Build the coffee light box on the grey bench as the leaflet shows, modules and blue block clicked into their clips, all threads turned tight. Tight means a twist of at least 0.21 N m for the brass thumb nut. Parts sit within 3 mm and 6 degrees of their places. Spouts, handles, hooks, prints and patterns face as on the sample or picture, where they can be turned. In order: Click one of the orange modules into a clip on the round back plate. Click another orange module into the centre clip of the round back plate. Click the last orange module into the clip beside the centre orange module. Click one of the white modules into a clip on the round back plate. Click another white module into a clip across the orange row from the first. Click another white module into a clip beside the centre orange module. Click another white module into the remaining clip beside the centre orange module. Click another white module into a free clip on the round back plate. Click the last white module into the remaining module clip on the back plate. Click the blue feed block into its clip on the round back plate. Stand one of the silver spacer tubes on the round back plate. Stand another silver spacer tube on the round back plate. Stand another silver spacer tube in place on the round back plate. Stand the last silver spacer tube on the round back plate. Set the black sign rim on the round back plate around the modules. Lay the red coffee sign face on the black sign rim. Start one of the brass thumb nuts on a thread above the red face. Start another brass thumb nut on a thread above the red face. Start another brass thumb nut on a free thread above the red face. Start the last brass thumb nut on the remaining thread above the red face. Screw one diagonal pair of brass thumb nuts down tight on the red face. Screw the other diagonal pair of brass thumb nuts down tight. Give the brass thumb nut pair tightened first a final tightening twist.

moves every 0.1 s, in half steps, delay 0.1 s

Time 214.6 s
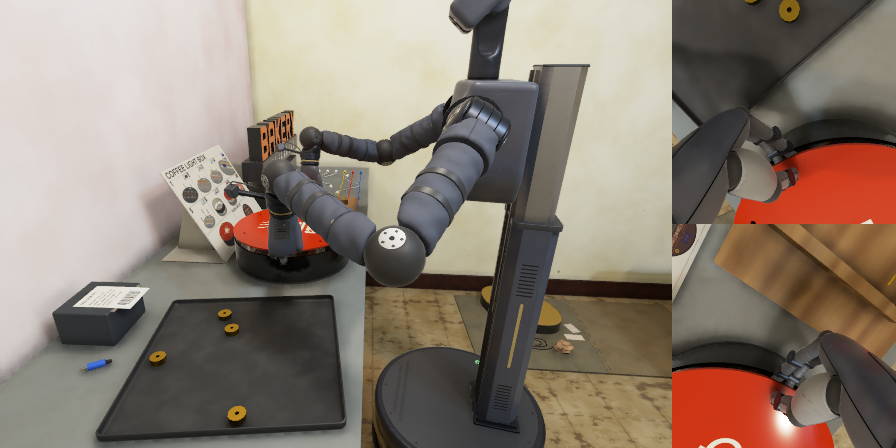C522 R474604535487561422511579560002t514538624i524555626m507555625r490543556l478542551e546572595 L469604458497562578498422562002t515463624i524445626m507446626r490457556l478458551e524569380

Rt500503499i500498499m500498499
R500500500t500499500i500501500m500501500 L500502500
R500498500t500498500i499502500m500503500
R500496500t500497500i499503500m500504500
R500498503t500497500i500503500m500504500
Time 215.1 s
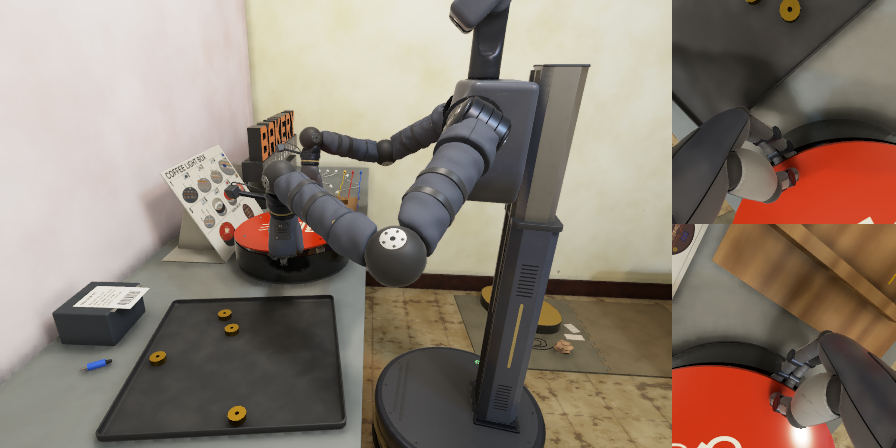C522 R474604535487560421511580559006t515536624i524557626m506556625r490543556l478542551e546572595 L469604458497562578498422562002t516463624i524445626m507447625r490457556l478458551e525569380

R501500506m500504501
R501500508t499500500i500502500
R501502508t500501500i500502500
R501502508i500502500
R501504508m501502500
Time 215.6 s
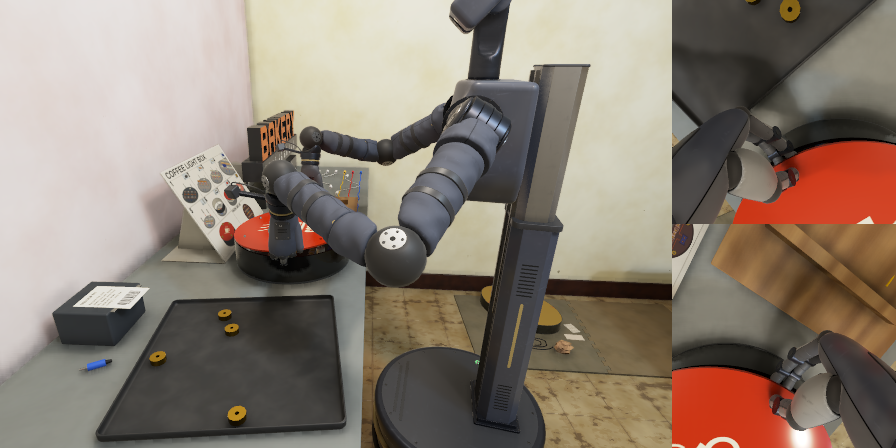C522 R474604537487561421511580559010t514534624i524559625m506559625r490543556l478542551e547572596 L469604458497562578498422562002t516463624i524445626m507447625r490457556l478458551e525569380

R501504508
R501502506 Lt502490497i499506498m499504498
Rt500499500i500501500r500498502l500499502 Lt501497499i500501499m500502499
Rm499500500r500499504l500499503 L502498501t500501500i500498500m500499500
Rr500498507l501498506 Lt500502500i500497500m500498500
